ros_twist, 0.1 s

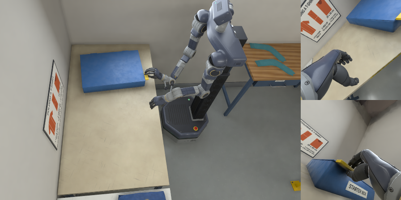R 481 -64 884, 96 -19 -21, 21 -4 98, 7, tips 15 34 124, 21 56 125, 4 56 125, -13 56 121, -27 52 109. L 431 270 927, 0 0 -100, -98 17 0, 63, tips 15 -8 125, 21 -86 126, 4 -85 126, -13 -86 122, -28 -88 109. Base. Camera 734 1174 2462, -14 -52 -84, -99 11 10

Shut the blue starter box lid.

right_twist: {linear: {x: 0.000, y: 0.000, z: 0.000}, angular: {x: 0.00, y: 0.00, z: 0.00}}
right_gripper: {position: 0.010}
right_thumb: {thumb_x: 0.000, thumb_y: -0.014, thumb_z: 0.001}
right_index: {index_x: 0.001, index_y: 0.023, index_z: 0.000}
right_middle: {middle_x: 0.000, middle_y: 0.022, middle_z: 0.000}
right_ring: {ring_x: 0.000, ring_y: 0.022, ring_z: 0.001}
right_little: {little_x: 0.000, little_y: 0.015, little_z: 0.000}
left_twist: {linear: {x: 0.000, y: 0.000, z: 0.000}, angular: {x: 0.00, y: 0.00, z: 0.00}}
left_gripper: {position: 0.063}
left_thumb: {thumb_x: 0.000, thumb_y: 0.000, thumb_z: 0.000}
left_index: {index_x: 0.000, index_y: 0.000, index_z: 0.000}
left_middle: {middle_x: 0.000, middle_y: 0.000, middle_z: 0.000}
left_ring: {ring_x: 0.000, ring_y: 0.000, ring_z: 0.000}
left_little: {little_x: 0.000, little_y: 0.000, little_z: 0.000}
cmd_vel: {linear: {x: 0.000, y: 0.000}, angular: {z: 0.00}}
